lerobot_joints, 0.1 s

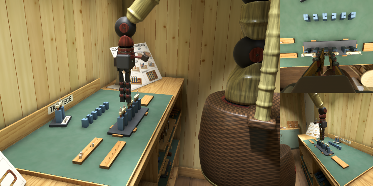R joints -21 2 35 102 0 41 11, 481 173 132, 0 0 -100, 16 -99 0, 15. Torso joints 267. Camera 16 1031 444, 41 -87 -29, -90 -43 0
{"j1.pos": -20.8, "j2.pos": 1.9, "j3.pos": 34.6, "j4.pos": 102.5, "j5.pos": 0.2, "j6.pos": 40.6, "j7.pos": 11.3, "grip.pos": 12, "t1.pos": 266.8}

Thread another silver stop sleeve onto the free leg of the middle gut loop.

{"j1.pos": -22.8, "j2.pos": 1.5, "j3.pos": 33.1, "j4.pos": 101.5, "j5.pos": 0.1, "j6.pos": 43.6, "j7.pos": 13.3, "grip.pos": 12, "t1.pos": 266.8}
